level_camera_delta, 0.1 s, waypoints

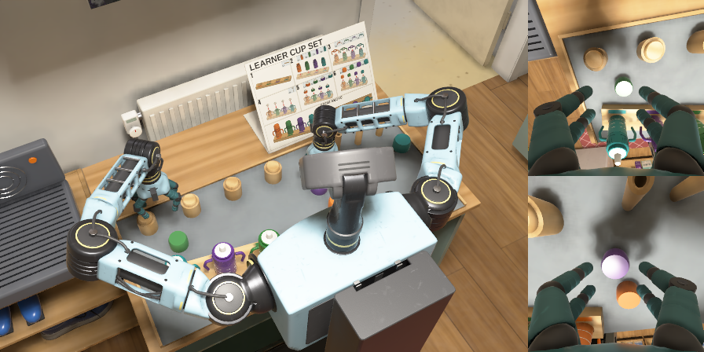R 131 1314 971, 0 100 0, 96 0 29, 60, tips 19 -38 131, 19 38 131, -19 38 131, -19 -38 131. L -311 1227 807, 0 100 0, 96 0 29, 60, tips 19 38 131, 19 -39 131, -19 -38 131, -19 38 131. Base. Camera 1403, -2 81 59, 100 3 0

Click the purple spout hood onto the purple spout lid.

R499522499500501500501t500500500i500500500m500500500r500500500 L500501500t500501500i500500500m500500500r500500500 B500500500
